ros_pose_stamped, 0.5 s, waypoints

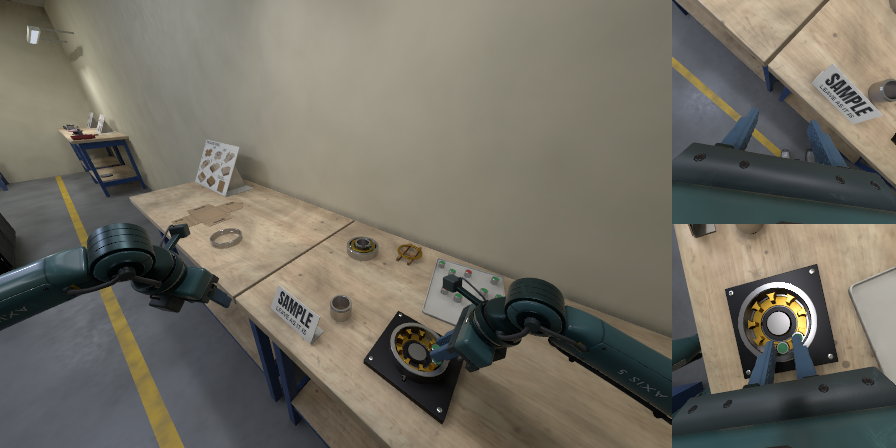R 387 -220 69, 27 31 -91, 75 -66 0, 24. L 454 257 149, 43 -9 -90, -18 -98 1, 68. Base. Head -1 29. Camera 120 -2 514, 87 -2 -49, -2 -100 0
right_pose: {position: {x: 0.3874, y: -0.2199, z: 0.0691}, orientation: {x: -0.890, y: -0.405, z: -0.190, w: 0.086}}
right_gripper: {position: 0.0237}
left_pose: {position: {x: 0.4544, y: 0.2574, z: 0.1487}, orientation: {x: 0.970, y: -0.089, z: 0.224, w: 0.024}}
left_gripper: {position: 0.0682}
base: {forward: 0.0000, left: 0.0000, turn_left: 0.000}
head: {pan: -0.020, tilt: 0.514}

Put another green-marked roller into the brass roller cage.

right_pose: {position: {x: 0.5463, y: -0.3415, z: 0.0746}, orientation: {x: -0.977, y: -0.131, z: -0.170, w: 0.023}}
left_pose: {position: {x: 0.4545, y: 0.2574, z: 0.1486}, orientation: {x: 0.970, y: -0.089, z: 0.224, w: 0.024}}
